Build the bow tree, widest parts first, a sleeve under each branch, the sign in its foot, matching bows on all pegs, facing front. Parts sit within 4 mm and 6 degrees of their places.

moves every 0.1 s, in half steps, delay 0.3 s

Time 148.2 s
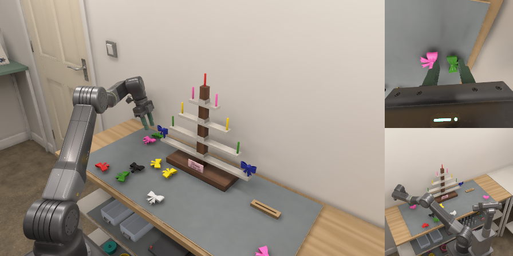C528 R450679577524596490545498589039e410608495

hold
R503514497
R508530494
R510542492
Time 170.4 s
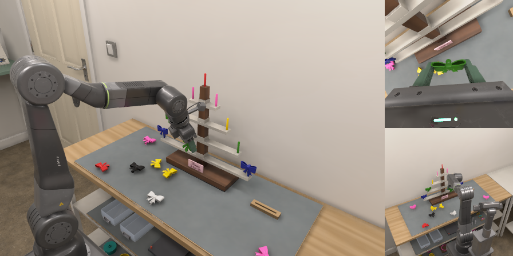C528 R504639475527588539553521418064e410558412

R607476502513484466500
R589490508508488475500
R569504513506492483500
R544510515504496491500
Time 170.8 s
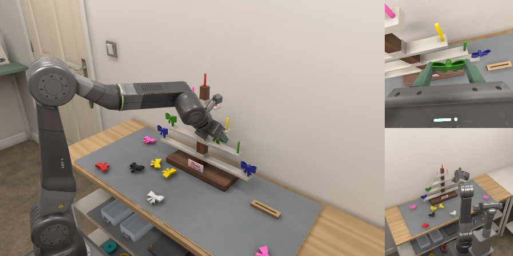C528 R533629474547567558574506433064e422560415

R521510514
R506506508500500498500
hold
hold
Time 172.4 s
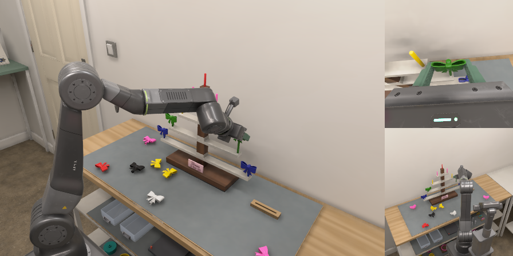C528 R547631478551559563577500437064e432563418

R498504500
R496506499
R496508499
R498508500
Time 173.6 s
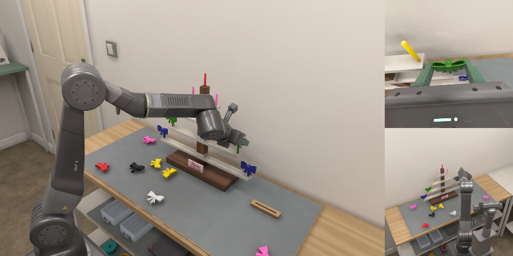C528 R547637478552558563577500437064e433564419

R498510500
R496510499
R496510499
R498506500
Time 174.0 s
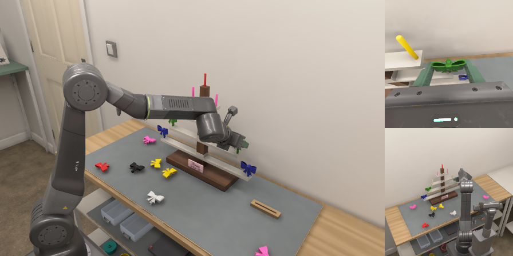C528 R547639477552558563578500437064e434564419

hold
hold
hold
R498498500500500500512
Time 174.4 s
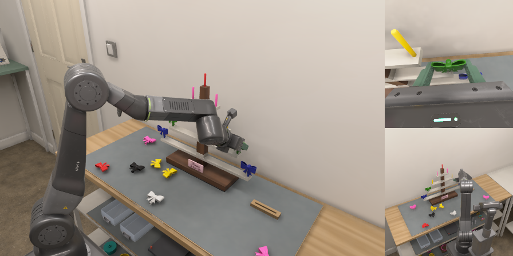C528 R547641477552558563577500437064e435564419

hold
hold
hold
hold
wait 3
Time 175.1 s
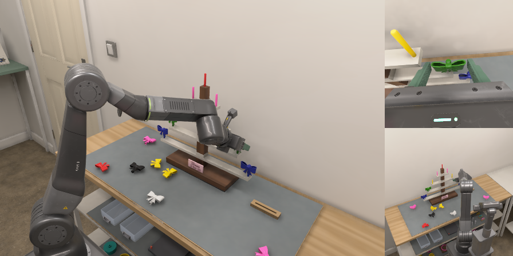C528 R547641477552558563577500437076e435564419

R488490489
R479480478
R469470467
R461468465499502504500
R452482471499510514500
R442502483498518524500
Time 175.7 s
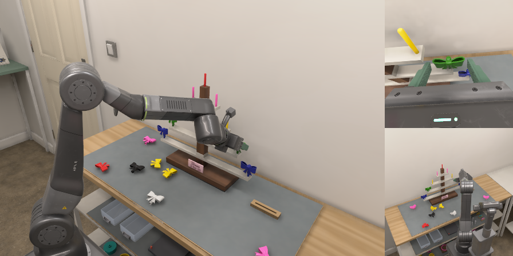C528 R543638473552558563577500437076e431562416

R441520495497524534500
R443532504496528540500
R444540511496532547500
R445544515495536550500
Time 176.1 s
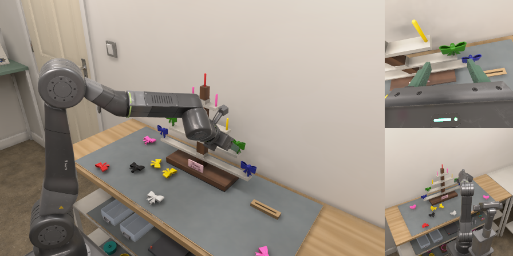C528 R532637469548567556569511428076e421560414

R442548516496540557500
R439552520495544561500
R437552521494546564500
R436554523495548567500
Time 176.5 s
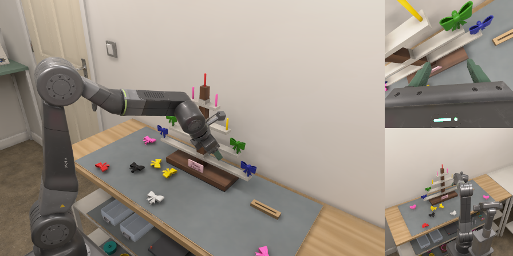C528 R522645471536582545545527415076e420560416

R438554526495548567500
R437552527495546567500
R436554531495546567500
R436554533495546567500
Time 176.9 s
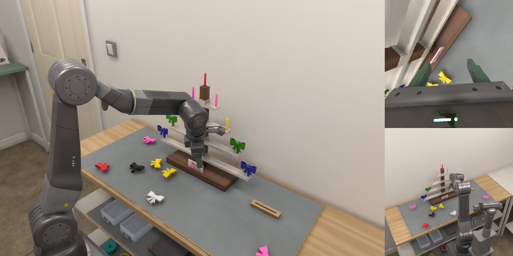C528 R507658477503594533492533406076e429563424

R438554534495542561500
R442550533497536553500
R449544528498528541500
R459538525499520529500
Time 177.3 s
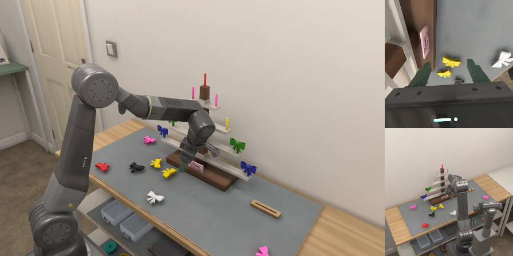C528 R494670484469589534450515415076e439569431

R471528517498512516500
R483520512500506506500
R490510506501502502500
hold
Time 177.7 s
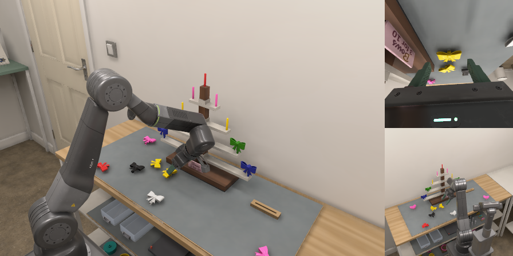C528 R486678489456581539435501424076e444572435

hold
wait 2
R493512504
R485528511
R477536517
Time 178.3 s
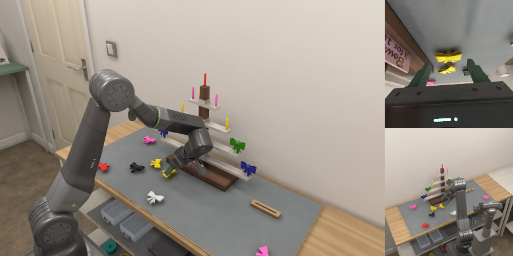C528 R484680490455580539434500425076e445573437

R477534517
R483526512
R490516508
R493506502
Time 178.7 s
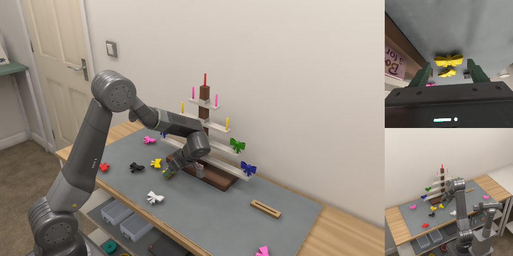C528 R481686493455580539434500425076e447575440

hold
hold
hold
R498500500500500500483
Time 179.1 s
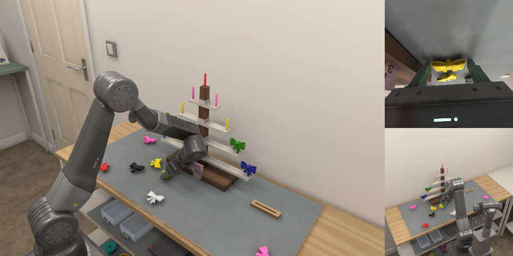C528 R479689494455580539434500425076e447576441

hold
hold
R500498500
hold
hold
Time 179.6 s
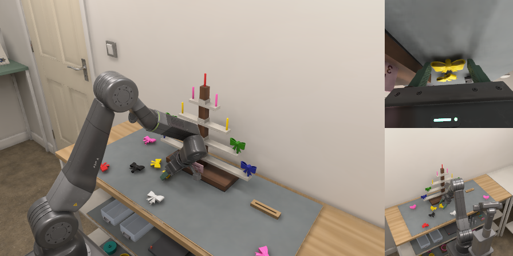C528 R479690494455580539434500425074e447576441

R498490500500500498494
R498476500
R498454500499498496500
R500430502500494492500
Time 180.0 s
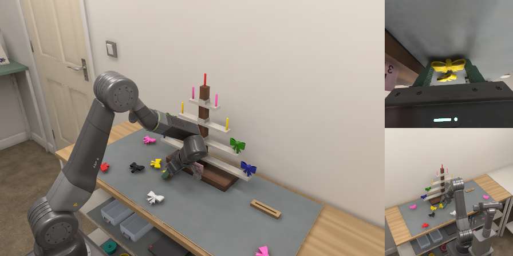C528 R480689494455580539434500425064e447575441

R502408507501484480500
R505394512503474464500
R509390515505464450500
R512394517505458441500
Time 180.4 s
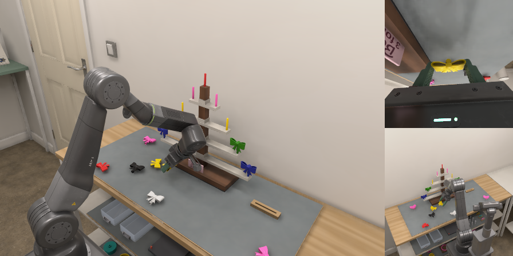C528 R480678495458582538437503423064e442572438

R512404519506456437500
R514410520506454436500
R514412520506454436500
R514414524506454436500
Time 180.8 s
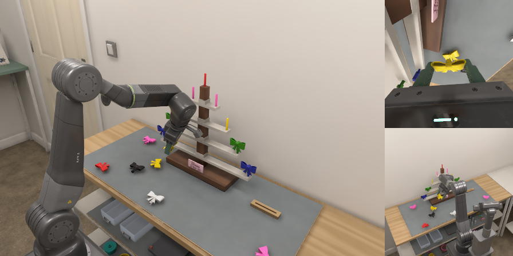C528 R482656498482593532466525409064e426564430

R514418526506456437500
R514418528506456437500
R513418532506454436500
R512418534506454436500
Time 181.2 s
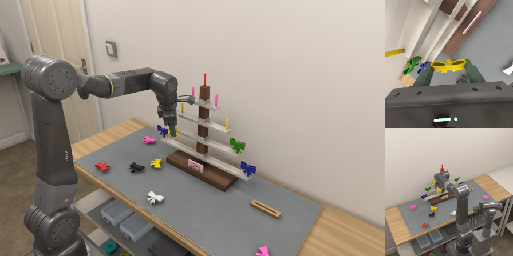C528 R486635504519591537518534408064e410559420

R513422538507458440500
R513432540505462448500
R513446540505468456500
R513464538505476464500
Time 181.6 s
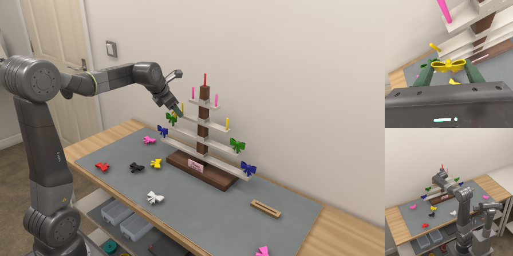C528 R488618511543575551560519422064e404557413

R513484532504482476500
R511500523501490486500
R509504513
R503502505500500498500
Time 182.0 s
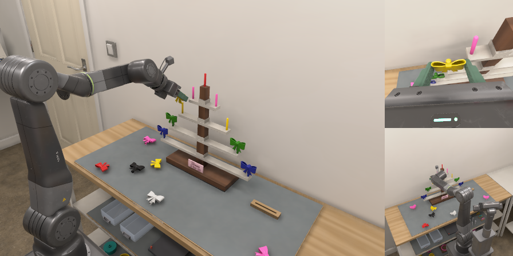C528 R491610519550561561576503435064e404557413

hold
hold
hold
hold
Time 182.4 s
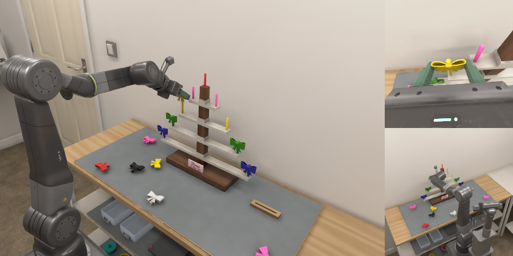C528 R492610522551559563578500437064e405558415

hold
R500500498
hold
R500500498
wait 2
R500500500
R500502500
R500502500
R500504500
R498504500
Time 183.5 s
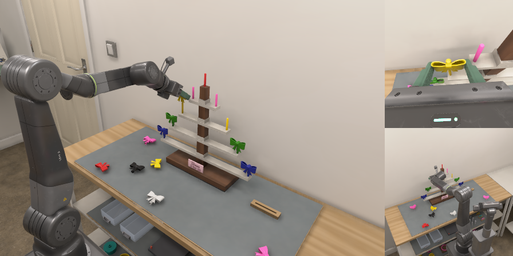C528 R493611522551559563577500437064e406558415

R499506498
R499506498
R500508498
R500510500
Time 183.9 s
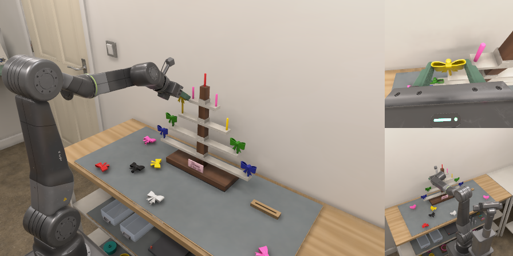C528 R493612522551559563577500437064e406558415

R498510500
R499510498
R499510498
R499510498
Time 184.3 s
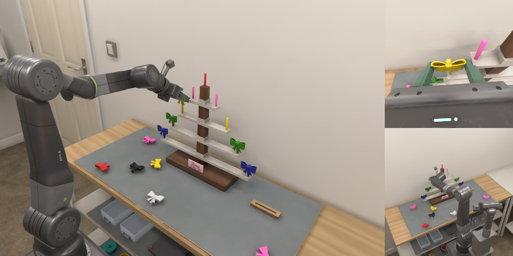C528 R493614522551559563577500437064e406558416

R499510498
R499510498
R499510498
R499510498
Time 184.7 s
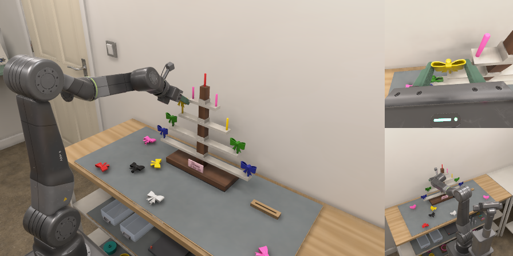C528 R492616522551559563577500437064e406558416

R498510500
R500510500
R500510498
R499508498
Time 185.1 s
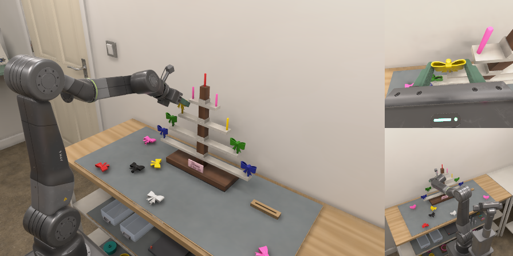C528 R492619521551559563577500437064e406558417

hold
hold
hold
R500498498500500498512
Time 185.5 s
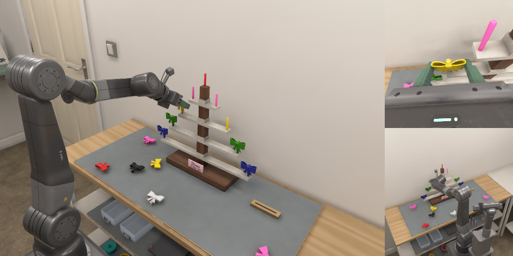C528 R492621521551559563577500437064e407558417

hold
R500500500500500500500
hold
hold
R499498498
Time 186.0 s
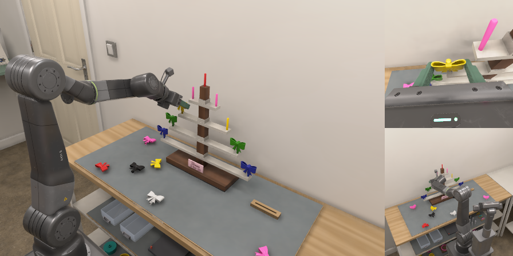C528 R492620521552558563578500437064e407558417

hold
hold
hold
R492492490
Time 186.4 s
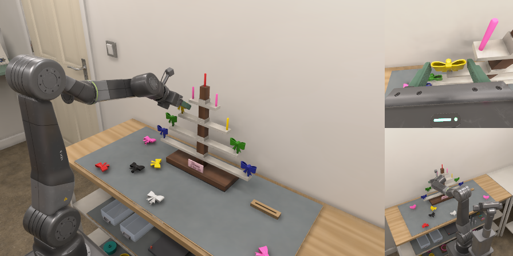C528 R492621521551558563577500437076e407558417

R486482482
R478474474
R474476471500502502500
R470488474496506507500
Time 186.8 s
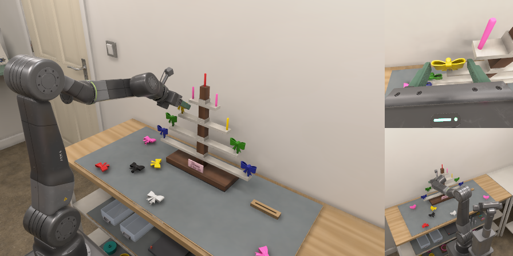C528 R491619520551558563577500437076e405558415

R468510481495512513500
R466540487490520522500
R465566491483528533500
R465588493479536542500
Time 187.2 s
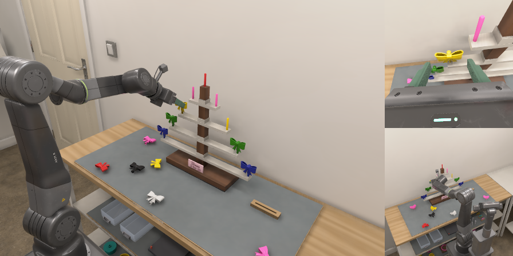C528 R485617514551562559574502433076e402557409

R463604493478544548500
R463614491475546551500
R465614491474546553500
R469612492475544549500
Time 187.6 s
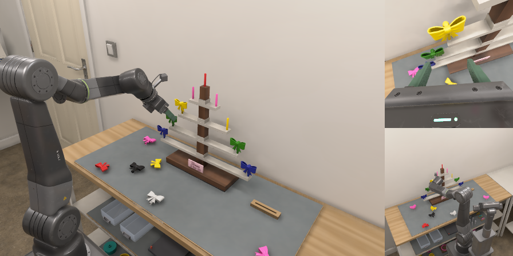C528 R478631513545580541557510418076e404557414

R471610493478540546500
R472600495482534539500
R478590497486526530500
R482574498491518520500
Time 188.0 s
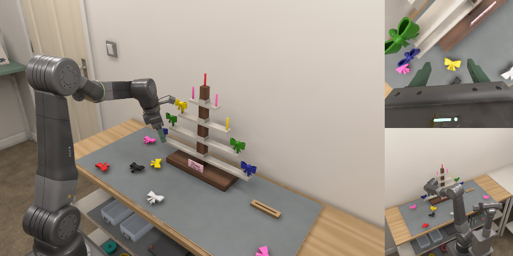C528 R471656511521597513523508403076e411561432

R488562497494512515500
R493542496496508507500
R497526497
R496510499500500502500
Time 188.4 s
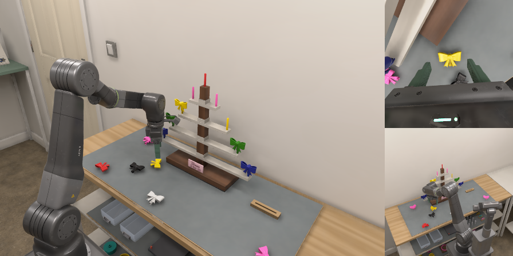C528 R467676511501600501503501400076e419568448

R498502500
hold
R500498498
hold
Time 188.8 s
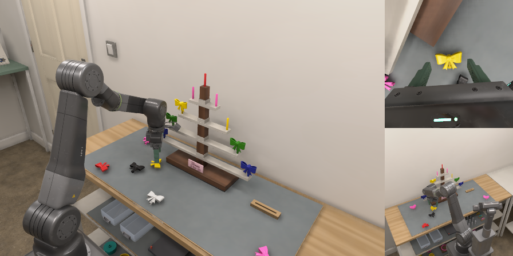C528 R466680511499600500502500400076e420569450

hold
R499516498
R499534498
R499544498
R499542498
R499532498
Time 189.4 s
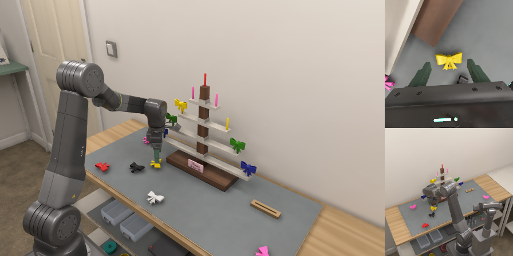C528 R466681511499600500502500400076e421570450

R500520498
R500508498
hold
hold
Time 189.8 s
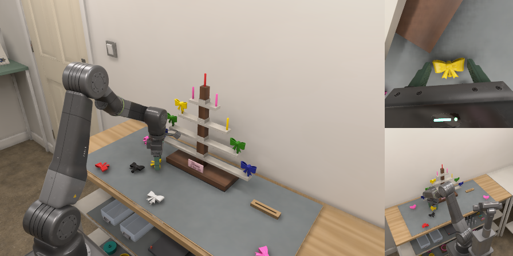C528 R466690511499600500502500400076e423572454

R499498498500500498483
hold
hold
hold
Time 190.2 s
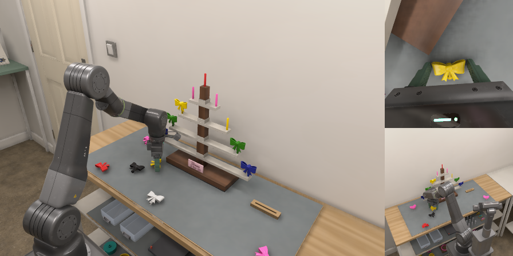C528 R466691511499600500502500400076e423573455

hold
hold
R499496498
R499484498500500500494
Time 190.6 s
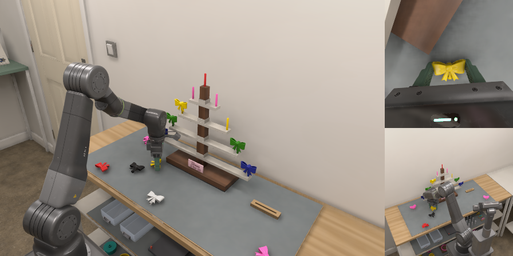C528 R466691511500600500502500400064e423573455

R500470500502500500500
R502456500509500498500
R504446501516500496500
R509424498526494496500
R517402496533488498500
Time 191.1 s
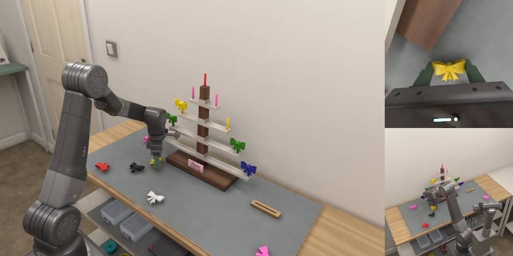C528 R466688511499600500502500400064e422571453

R530386489544480497500
R541384484553474495500
R547396479554472491500
R549408479551472484500
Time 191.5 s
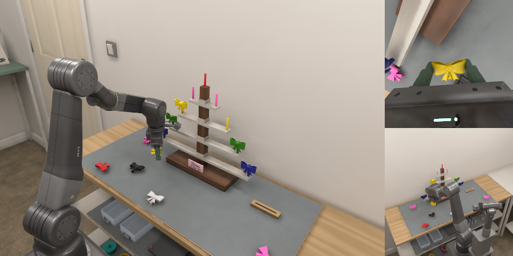C528 R469669511501598522508521403064e416563434

R549418479550474475500
R551424478547478469500
R553430476544484464500
R554434474539486458500
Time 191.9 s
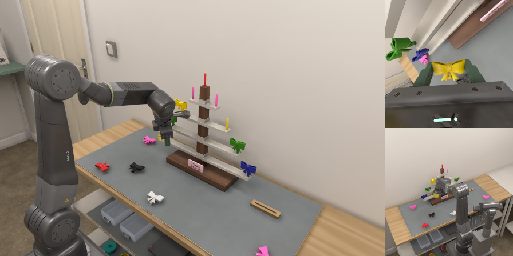C528 R478650507500584554527551419064e414559421

R556436473537490454500
R556438473533496451500
R559440472528502447500
R561442470524506444500
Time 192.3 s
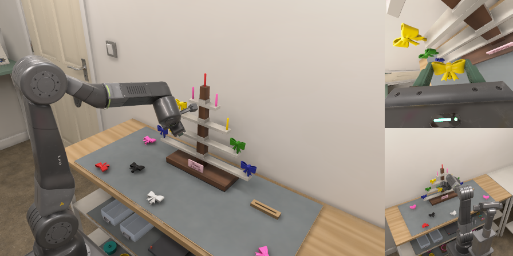C528 R491633501512558580555564446064e410558411

R566442469519510443500
R568444466514514444500
R573446465510518445500
R577450466508522444500
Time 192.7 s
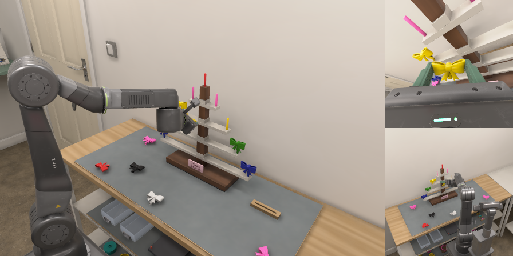C528 R502622496529535589574551456064e409557409

R582456469503524449500
R581466473499524456500
R574482486496518468500
R560500499497512481500
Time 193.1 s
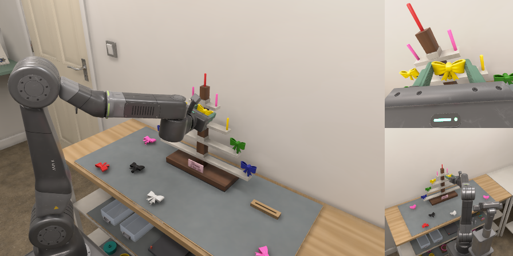C528 R518611489550512586583522449064e411558408

R541510508498506491500
R522514512499502498500
R506508508
hold
